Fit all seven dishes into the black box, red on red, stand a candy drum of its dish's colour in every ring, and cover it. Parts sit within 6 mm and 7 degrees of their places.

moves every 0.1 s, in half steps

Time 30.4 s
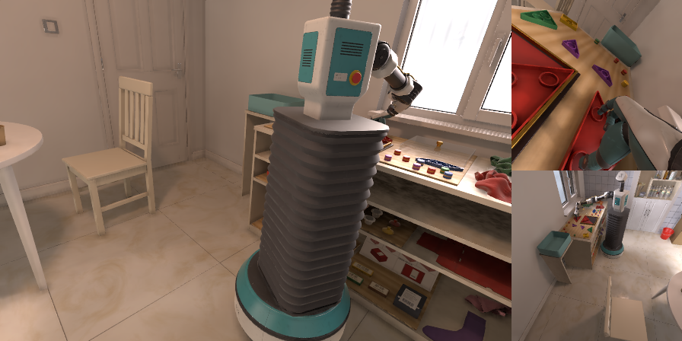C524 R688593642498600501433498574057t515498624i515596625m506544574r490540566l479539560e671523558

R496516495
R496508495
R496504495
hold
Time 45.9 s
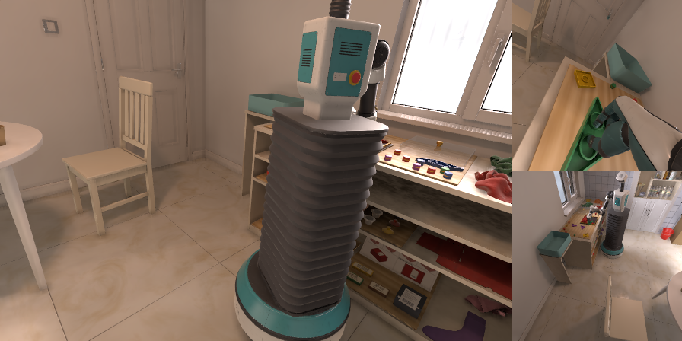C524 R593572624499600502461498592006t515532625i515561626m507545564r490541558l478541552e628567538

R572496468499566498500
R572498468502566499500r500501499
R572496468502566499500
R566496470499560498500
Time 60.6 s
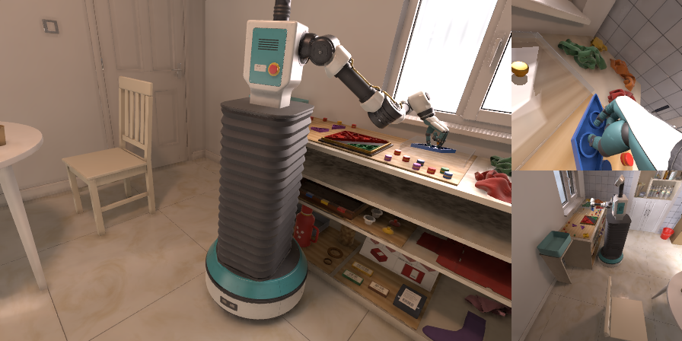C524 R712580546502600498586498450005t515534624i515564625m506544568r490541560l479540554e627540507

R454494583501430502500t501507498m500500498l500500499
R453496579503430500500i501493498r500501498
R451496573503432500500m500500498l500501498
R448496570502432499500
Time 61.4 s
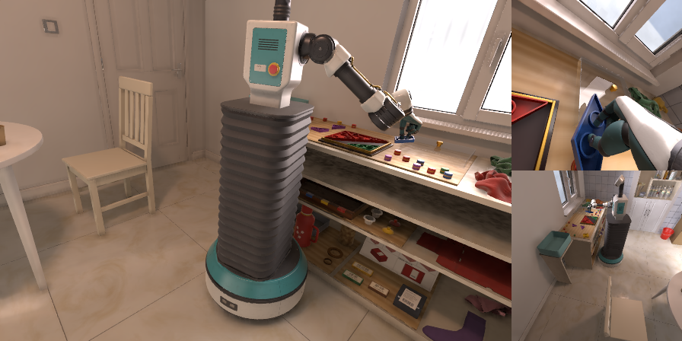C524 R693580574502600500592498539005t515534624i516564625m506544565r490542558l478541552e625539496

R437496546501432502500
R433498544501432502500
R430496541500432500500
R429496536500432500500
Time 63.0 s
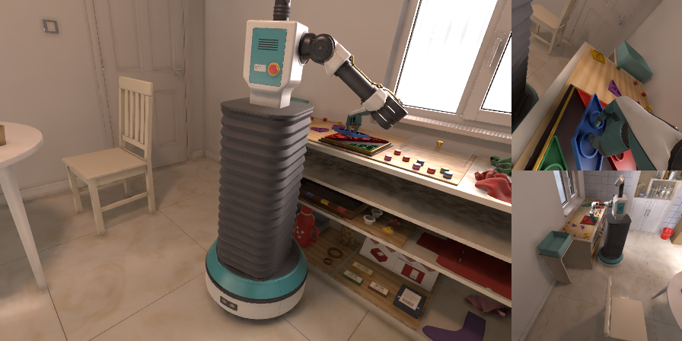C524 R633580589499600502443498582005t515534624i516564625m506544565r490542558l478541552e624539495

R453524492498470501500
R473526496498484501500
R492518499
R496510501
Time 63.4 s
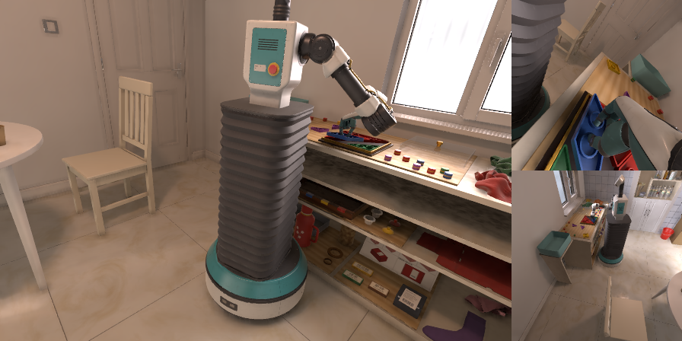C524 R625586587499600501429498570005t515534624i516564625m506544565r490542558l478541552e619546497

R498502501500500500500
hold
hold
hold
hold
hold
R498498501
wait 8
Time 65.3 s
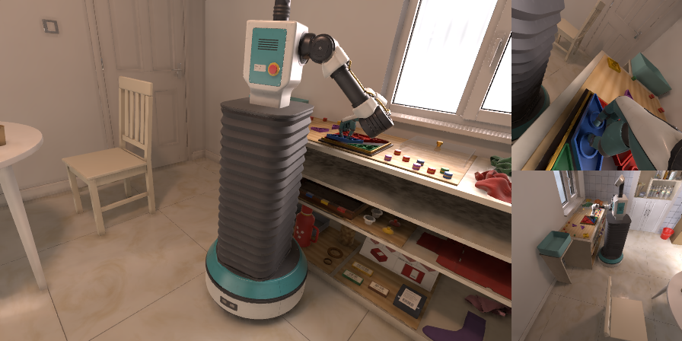C524 R625589587498600502429498571005t515534624i516564625m506544565r490542558l478541552e617548498

R498514501
R496512501
R494510502
R493508501
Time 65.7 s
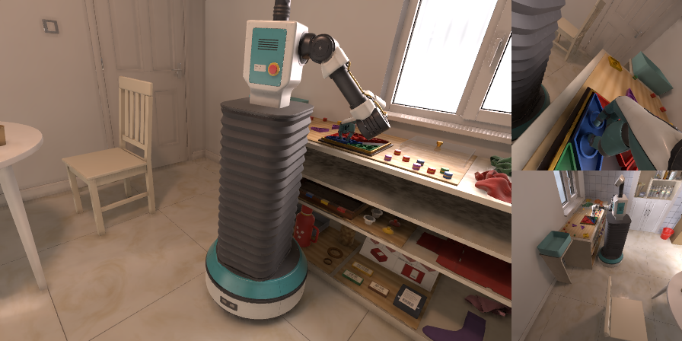C524 R625592588498600502430498571005t515534624i516564625m506544565r490542558l478541552e615550499

R490506500
R490504500
R493502501
R496500501
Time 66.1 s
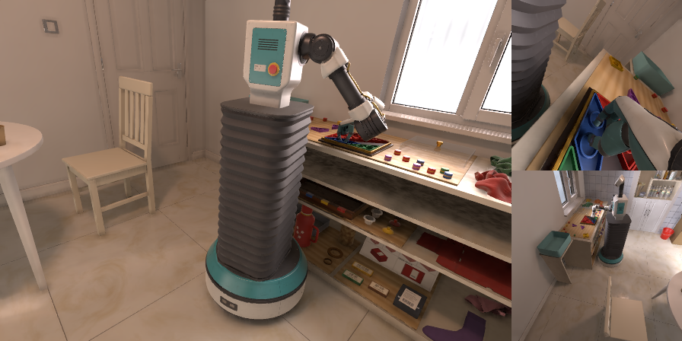C524 R624593587498600502429498571005t515534624i516564625m506544565r490542558l478541552e613551499

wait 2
Rt501503499i500496499
Rt500501500i500500501
R497496500t500498500i500502500
R497492500t500496500i500504500
R498482501t500486500i500511500m500500502r500500502l500500502
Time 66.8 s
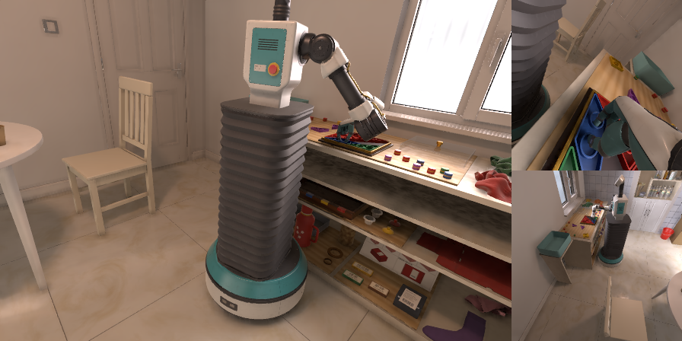C524 R624592587498600502429498571008t515532624i516566625m506544565r490542558l478541552e614551499

R500468503500502500500i500510500m500501504r500498503l500499504
R504446505500510500500i500505500m500500506r500497504
R509428508500520500500m500500506r500498504l501498503
R518426516500538500500m500499505r500500502l501499503
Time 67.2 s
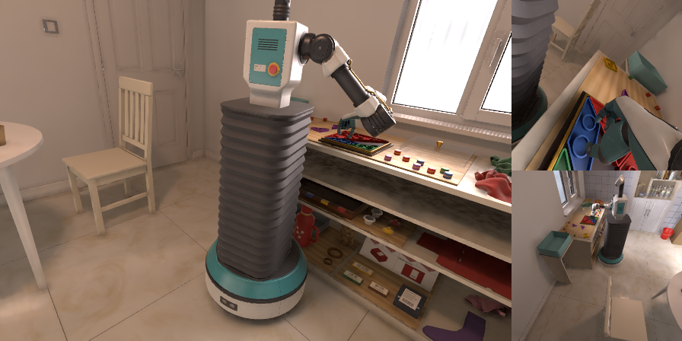C524 R625584588499600502434498575025t514520624i516575626m506544571r490539562l478540556e620544496

R527436524500554500500r500500502l501499503
R533454528500562500500r500500502l500500502
R534468529500564500500
R532480531500566500500r500501501
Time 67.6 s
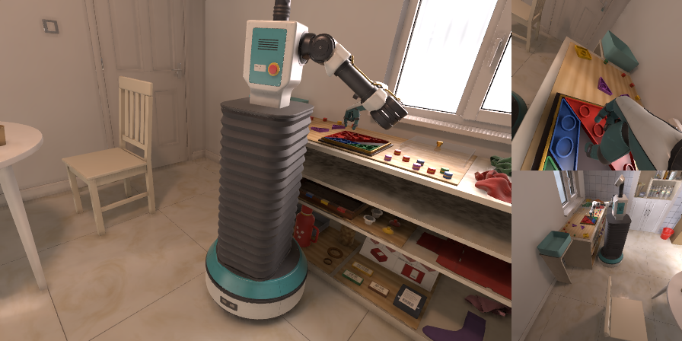C524 R631574593499600502466498594025t514519624i516575626m506543574r490539565l479539559e624538493

R532486531500566500500r500501501
R532490531500566500500
R534492529499566498500
R534496529499566498500
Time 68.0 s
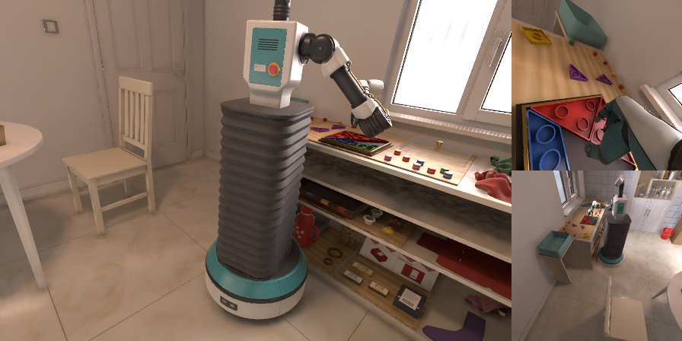C524 R638572598499600502510498599025t514519624i516575626m506543574r491540566l479539559e615551501

R534498529499566498500
R534498529499566498500
R534498529499566498500
R534498529499566498500
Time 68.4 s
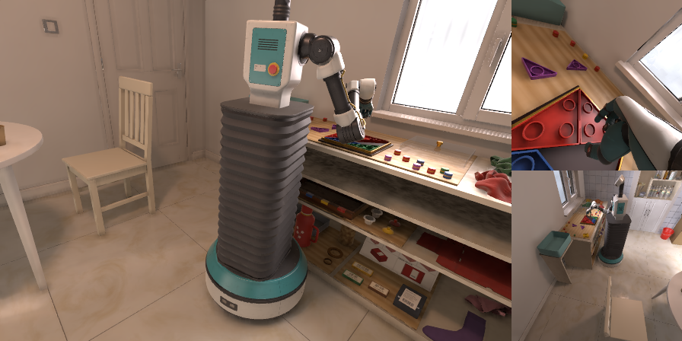C524 R645572604500600502552498586025t514519624i516575626m506543574r491540566l479539559e601564520

R533500528499564498500
R533500528497566500500
R530500527497564500500
R526498526499556498500
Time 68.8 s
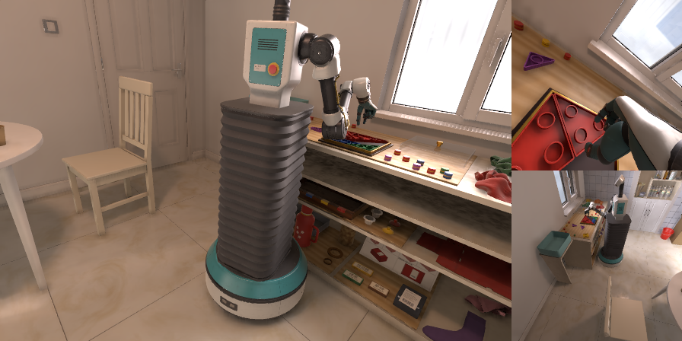C524 R652572609501600502583498556025t514519624i516575626m506543574r491540566l479539559e592566539

R522498521499546498500
R516498513499532498500
R509498508499522498500
R504498505499512498500
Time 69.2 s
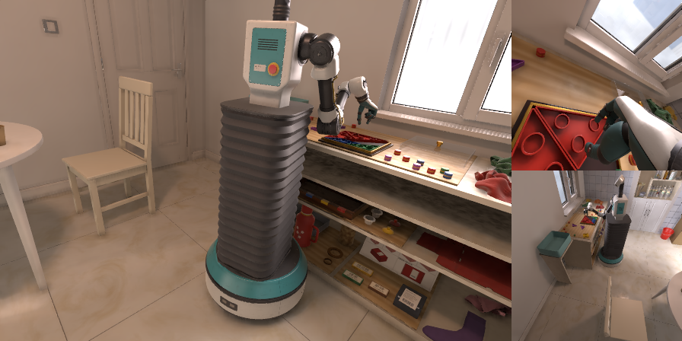C524 R656572612502600501594498534025t514519624i516575626m506543574r491540566l479539559e589564549

R500496503500506500500
hold
hold
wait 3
R496496498
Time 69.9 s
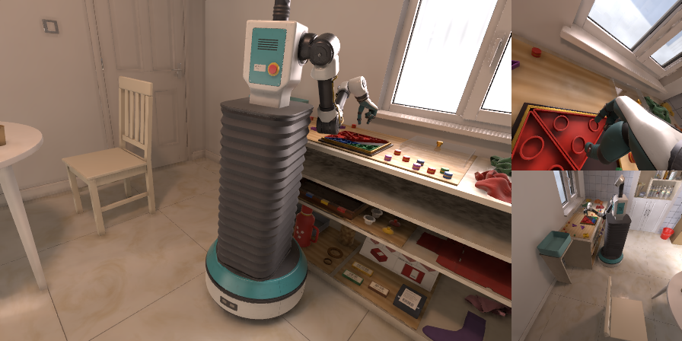C524 R656572612502600501595498532025t514519624i516575626m506543574r491540566l479539559e589564550

hold
hold
hold
hold
B502507500
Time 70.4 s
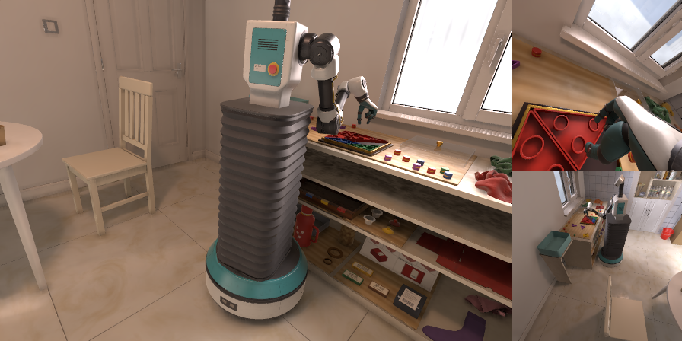C524 R656572612502600501595498532025t514519624i516575626m506543574r491540566l479539559e589564550

B504518500
B508531500
B511543501
B513552501
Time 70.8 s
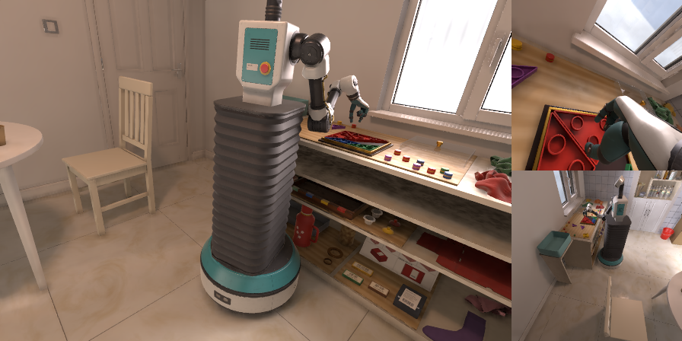C524 R645572622502600501595498532025t514519624i516575626m506543574r491540566l479539559e579564559

B515559501
B516563501
B516564501
B515560501
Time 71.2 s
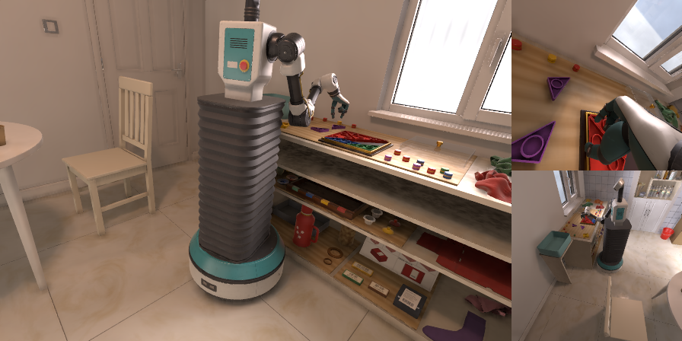C524 R627572639502600501595498532025t514519624i516575626m506543574r491540566l479539559e560564576

B514555500
B513549500
B510538501
B507527501
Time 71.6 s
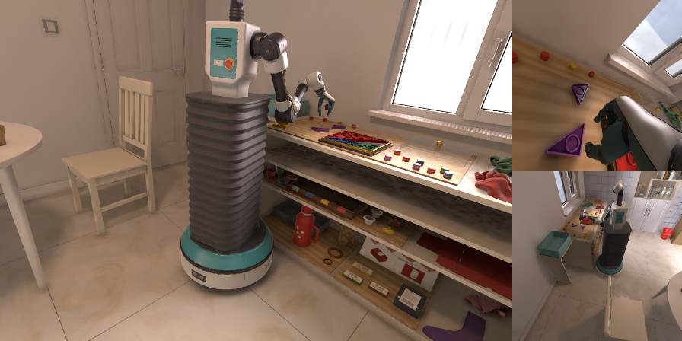C524 R609572655502600501595498532025t514519624i516575626m506543574r491540566l479539559e545564591

B503514500
hold
hold
R502498496
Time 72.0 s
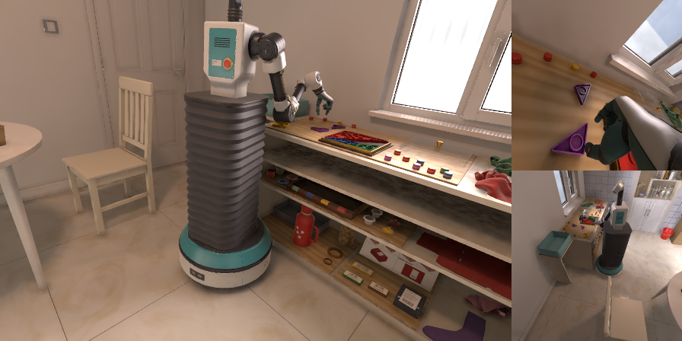C524 R609572655502600501595498532025t514519624i516575626m506543574r491540566l479539559e542564593

hold
hold
hold
hold
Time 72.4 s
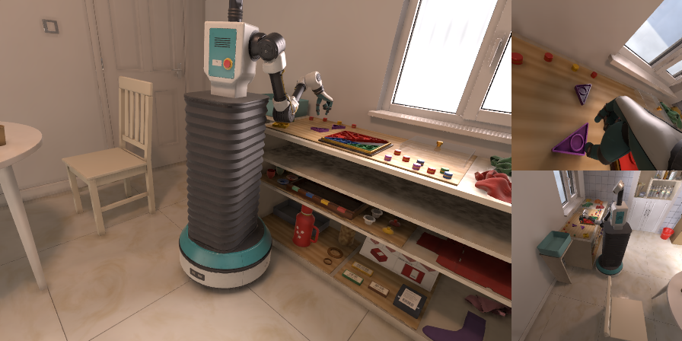C524 R608572656502600501595498532025t514519624i516575626m506543574r491540566l479539559e542564593

hold
R499496498500502500500
R497496500500508500500
R496496501500518500500
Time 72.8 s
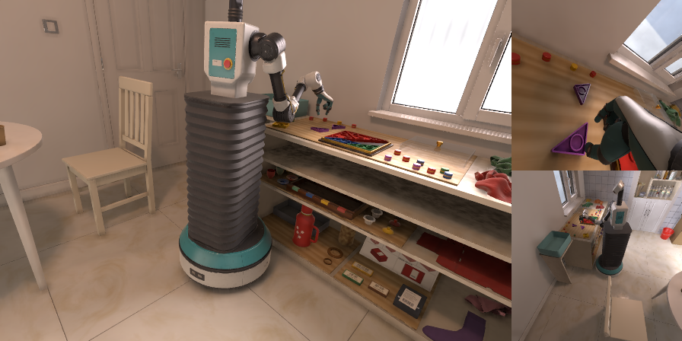C524 R609572656502600501596498529025t514519624i516575626m506543574r491540566l479539559e542564594

R497496503500532500500
R497500503500544500500
R500512503500552500500
R498530501499554498500
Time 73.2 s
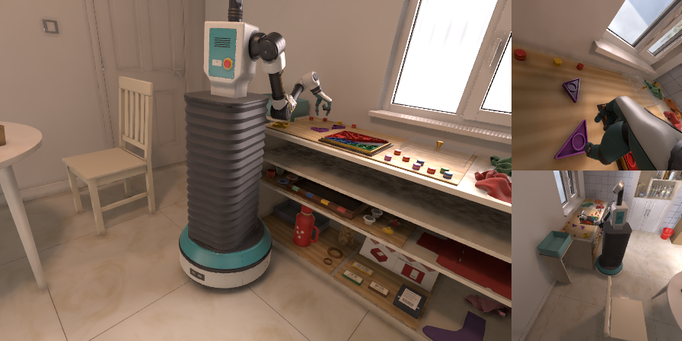C524 R609574657501600501600499500025t514519624i516575626m506543574r491540566l479539559e539563600

R498550501499542498500
R497562500500526500500
R497556500500512500500
R499538498
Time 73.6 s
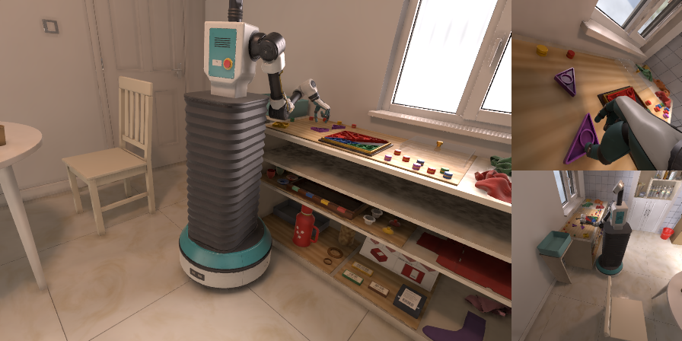C524 R609585657502600500599498483025t514519624i516575626m506543574r491540566l479539559e536563601

R497518500
R497506500
R497500500
hold
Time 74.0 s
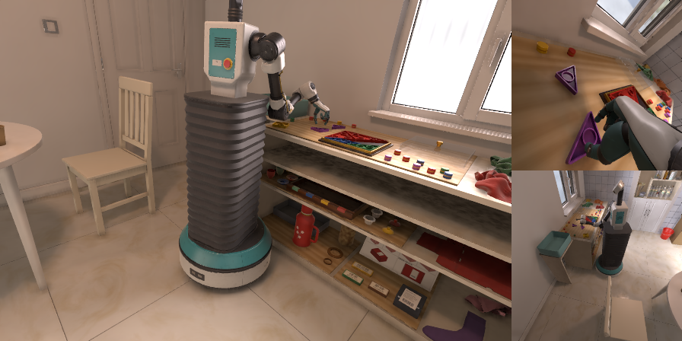C524 R609587657502600500599498483025t514519624i516575626m506543574r491540566l479539559e536563600

hold
hold
R497510497
R499524496
R499532496
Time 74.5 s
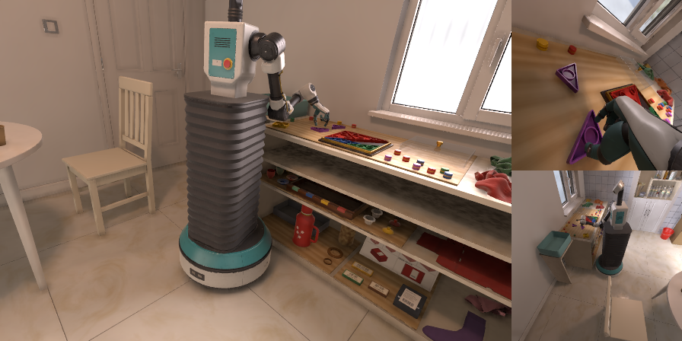C524 R609590656502600500599498483025t514519624i516575626m506543574r491540566l479539559e535564600

R500528497
R499524498
R497516500
R497510500
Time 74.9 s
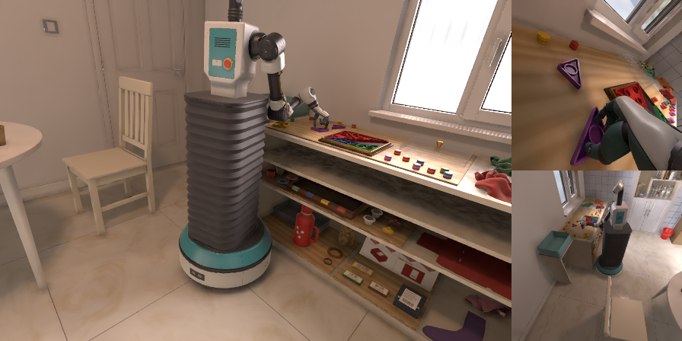C524 R609595656502600500599498483025t514519624i516575626m506543574r491540566l479539559e535564598

R497504500
hold
Rt501500500
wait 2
Rt501505500i500495500
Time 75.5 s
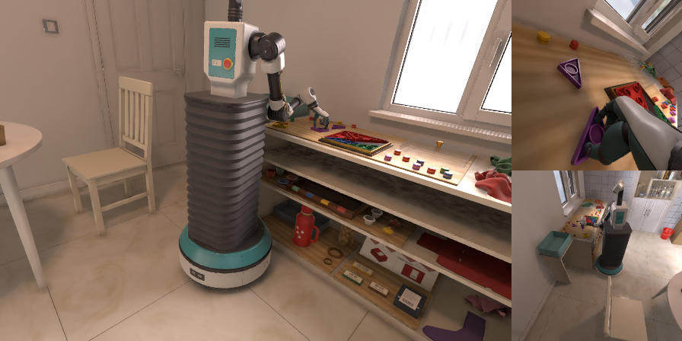C524 R609595656501600500599499483025t514519624i516574626m506543574r491540566l479539559e535564598

hold
Ri500495500
Rt500505500i499495500
Rt500505500i499500500
Rt500505500
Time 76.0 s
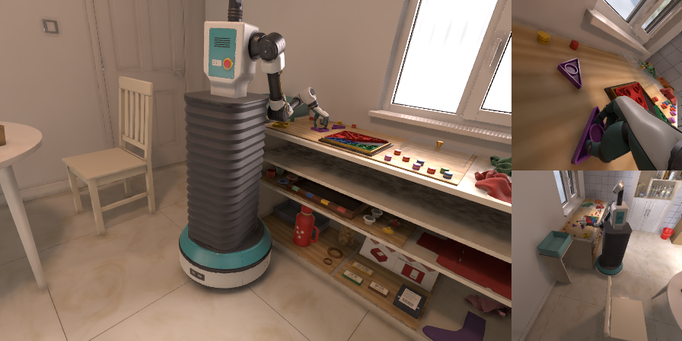C524 R609595656502600500599498483018t515524625i515571626m506543574r491540566l479539559e535564598

Rt500501500i500497500
Rt500504499i501491498r500500499
Rt501507499i502489498m500500497r500500497l500500497
Ri501490498l501500497
R497490500t501508498m500500497r500500497
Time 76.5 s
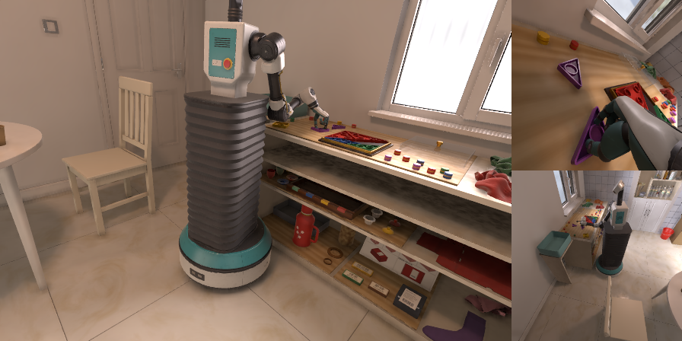C524 R609595656502600500599499483017t515524625i515568626m506544571r491540563l479539557e535564598

R497472500m500500497r500500497l501501498
R506448495500492500500t500507498i501493498m500500497l500500498
R520428484500476500500t500505499i501495499m500500497r499501498l500500498
R539430471500460500500l500501499
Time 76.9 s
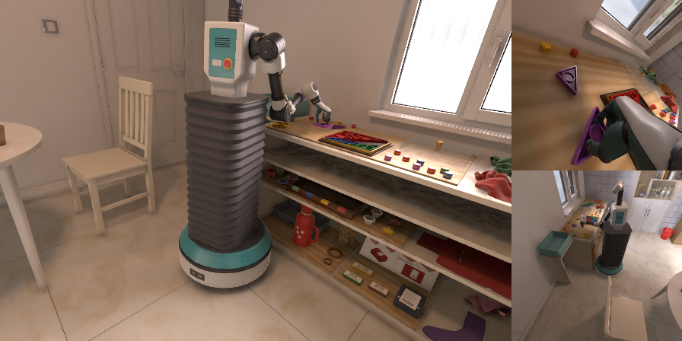C524 R612586655501600500600499493017t515524624i515568626m507544567r490541560l479540554e538564597

R550446460500446500500i500495499
R556466455500438500500
R554478452502434499500
R549486453502434499500
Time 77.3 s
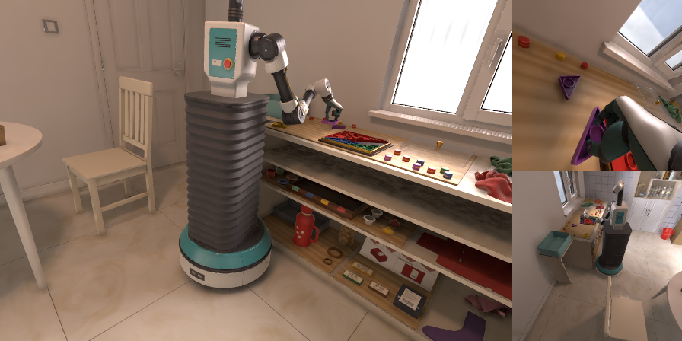C524 R623580646501600501594498533017t515524624i515568626m507544567r490541560l479541554e552563581

R545490451502432499500t501506499i501494499m500500501
R543494448500432500500t500507499i501493499
R539496446500434500500t500508499m500501499r500501499
R535496444501434502500i501492498l500500499
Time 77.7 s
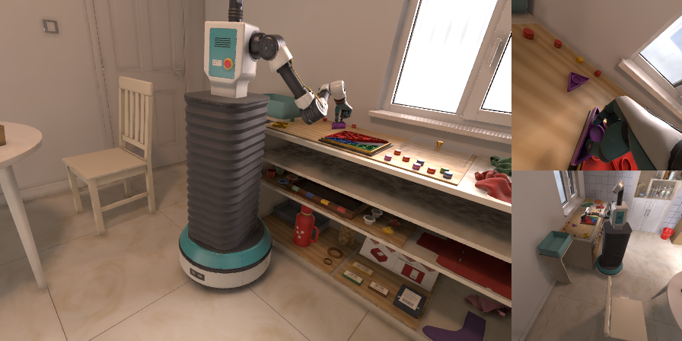C524 R630580637502600500574498567017t515524624i515568626m507544567r490541560l479541554e570552555

R532496444501434502500m500501498r500501498
R528496442501436502500l500500499
R526496440501436502500t501508498m500500499l500500499
R524496440501438502500
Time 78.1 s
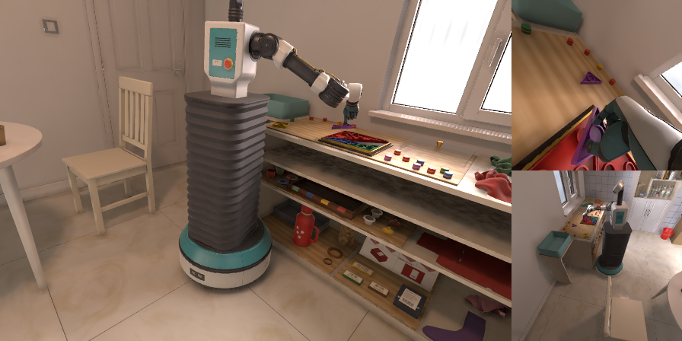C524 R636580626500600501538499593017t515524625i515568625m507545565r490542558l478541553e583528536

R521496440501440502500
R517496438500438500500
R513496436502436499500
R507494433503434500500
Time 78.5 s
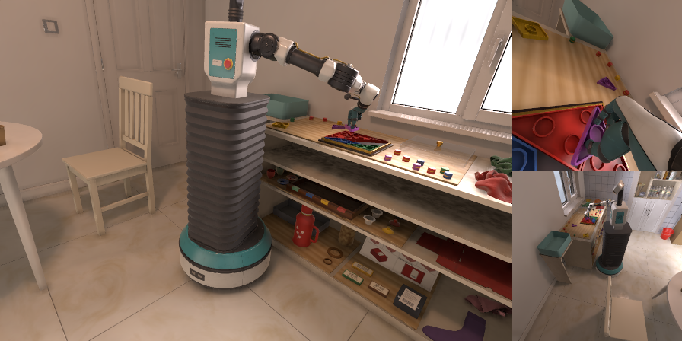C524 R640580613500600501492499600017t515524624i515568625m507545565r490542558l478541553e589513533

R502494432501434502500
R498498430501432502500
R494504428498432501500
R489510429498436501500
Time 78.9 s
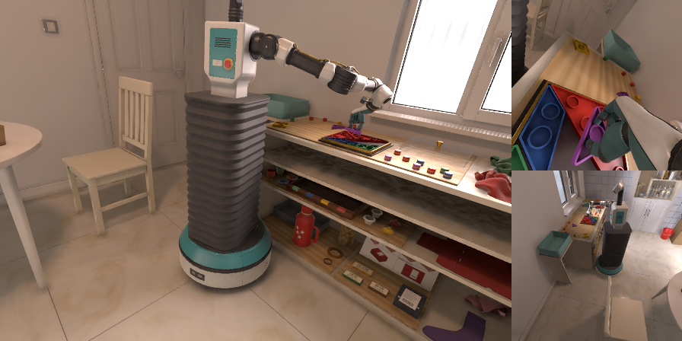C524 R641580599500600502450498587017t515524624i515568625m507545565r490542558l478541553e590515537

R488514438498444501500
R488520450498456501500
R489526470498472501500
R492524486498486501500
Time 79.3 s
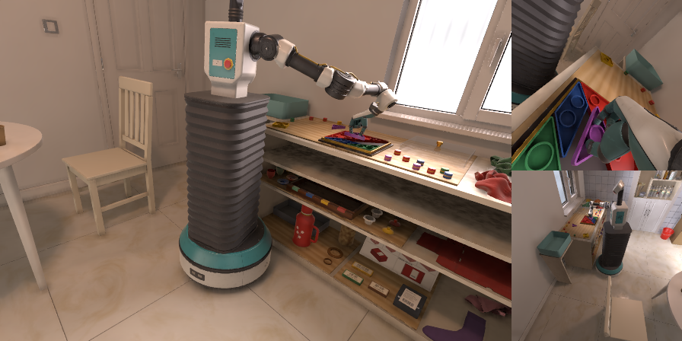C524 R639585591498600502430498571017t515524624i515568625m507545565r490542558l478541553e590520541

R493516495t500506499i500495499
Rt500505499m500500501r500500501l501500501
R496500498499500498500m500499502
Ri501495499r500499502l501500502
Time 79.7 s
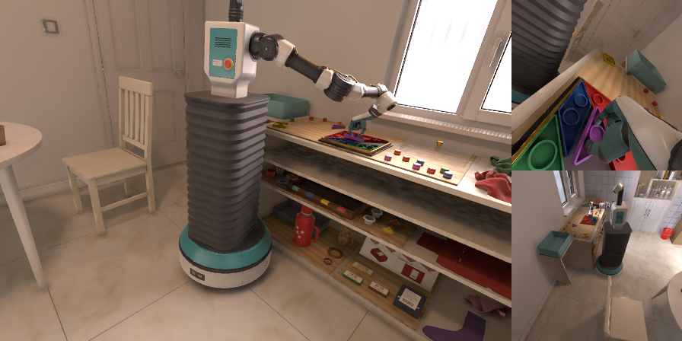C524 R639587590498600501429498570017t515524624i515568625m507544566r490542559l479541553e589522543

Rm500500502
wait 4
R496494501
hold
hold
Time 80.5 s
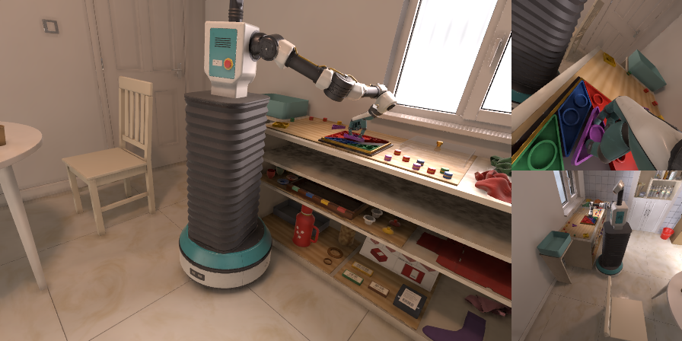C524 R639587590498600501429498570017t515524624i515568626m507544568r490541560l479541555e589522543

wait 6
R496502501500498500500
R494508502
R494512502
R496512501
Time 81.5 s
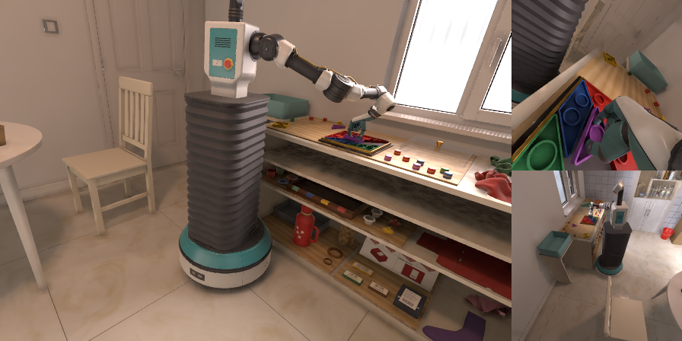C524 R639588591498600501428498569017t515524624i515568626m507544568r490541560l479541555e589524544

R497512500
R496510501
R493508501
R490506503
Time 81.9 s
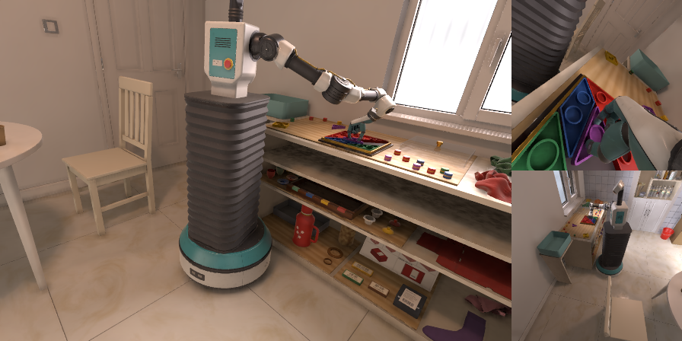C524 R639591591498600501428498570017t515524624i515568626m507544568r490541560l479541555e588526546

R487504503
R487504503
hold
R496500501
